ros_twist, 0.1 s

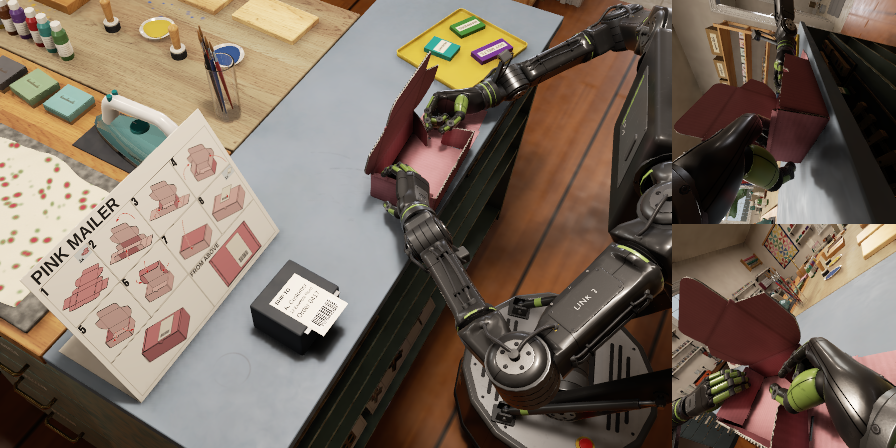R 438 -133 919, 17 98 -13, 99 -17 -2, 4, tips 21 32 123, 17 59 124, 6 43 73, -10 41 65, -22 39 58. L 488 66 901, 65 -34 -68, 14 93 -33, 37, tips 15 -31 122, 20 -82 125, 3 -83 126, -13 -83 122, -28 -75 109. Base. Camera 340 942 1955, 18 -59 -79, -96 -28 -1

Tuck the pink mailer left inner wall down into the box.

right_twist: {linear: {x: 0.000, y: 0.000, z: 0.000}, angular: {x: 0.00, y: 0.00, z: 0.00}}
right_gripper: {position: 0.014}
right_thumb: {thumb_x: 0.000, thumb_y: 0.000, thumb_z: 0.000}
right_index: {index_x: 0.000, index_y: 0.000, index_z: 0.000}
right_middle: {middle_x: 0.000, middle_y: 0.000, middle_z: 0.000}
right_ring: {ring_x: 0.000, ring_y: 0.000, ring_z: 0.000}
right_little: {little_x: 0.000, little_y: 0.000, little_z: 0.000}
left_twist: {linear: {x: 0.005, y: 0.006, z: -0.023}, angular: {x: -0.06, y: -0.20, z: -0.12}}
left_gripper: {position: 0.020}
left_thumb: {thumb_x: 0.010, thumb_y: -0.010, thumb_z: -0.002}
left_index: {index_x: 0.000, index_y: 0.000, index_z: 0.000}
left_middle: {middle_x: 0.000, middle_y: 0.000, middle_z: 0.000}
left_ring: {ring_x: 0.000, ring_y: -0.013, ring_z: -0.001}
left_little: {little_x: 0.000, little_y: 0.000, little_z: 0.000}
cmd_vel: {linear: {x: 0.000, y: 0.000}, angular: {z: 0.00}}
